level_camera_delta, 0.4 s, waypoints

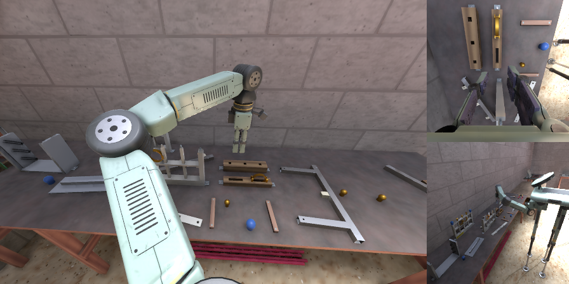R 98 326 457, 0 100 0, -6 0 -100, 38. Base. Head 4 35. Camera 559, 0 57 82, 100 0 0

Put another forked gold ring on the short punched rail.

R616613497500500499500 B500500500
